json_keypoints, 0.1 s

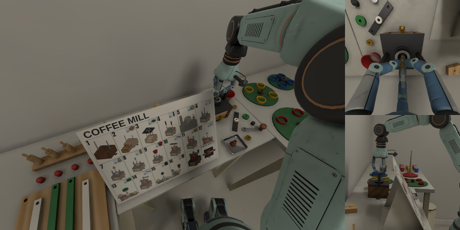R 500 -7 149, 0 0 -100, 13 99 0, 8, tips 0 -12 146, 12 6 146, -10 6 146. Camera 52 209 557, 61 0 -79, -1 -100 0
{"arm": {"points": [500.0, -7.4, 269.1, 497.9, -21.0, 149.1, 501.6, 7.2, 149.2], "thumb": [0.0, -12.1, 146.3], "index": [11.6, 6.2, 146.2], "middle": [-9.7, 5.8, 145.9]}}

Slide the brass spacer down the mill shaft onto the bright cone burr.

{"arm": {"points": [499.8, -7.4, 264.7, 498.4, -16.8, 144.7, 501.0, 3.0, 144.8], "thumb": [0.0, -4.3, 142.4], "index": [0.8, 0.0, 140.0], "middle": [-0.7, 0.8, 140.9]}}
